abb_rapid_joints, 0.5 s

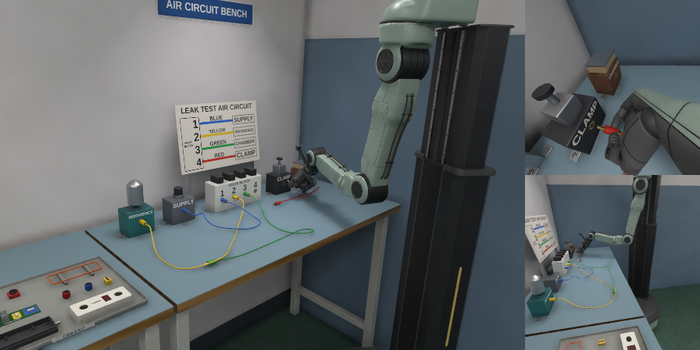R joints 75 6 95 -6 -60 85, 257 -581 861, 63 -35 -70, -70 -65 -31, 0, tips 19 43 128, 24 68 130, 8 54 76, -13 52 68. Torso joints 702. Base. Camera 616 1113 1413, -13 -95 -28, -99 12 3
MoveAbsJ [74.8,6.3,94.9,-6.3,-59.6,84.5], vmax, fine, tool0;
g_MoveTo 0.0;
Set_thumb [19.2,43.0,127.6];
Set_index [24.5,68.0,130.5];
Set_middle [8.4,54.0,76.2];
Set_ring [-13.4,52.0,67.5];
Set_torso [702.4];
Set_base [0.0,0.0,0.0];

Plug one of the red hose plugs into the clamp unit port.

MoveAbsJ [74.0,7.3,92.1,-6.8,-55.2,87.5], vmax, fine, tool0;
Set_thumb [27.0,72.1,109.4];
Set_index [31.8,39.6,109.9];
Set_middle [8.4,53.6,76.4];
Set_base [0.1,0.0,0.0];
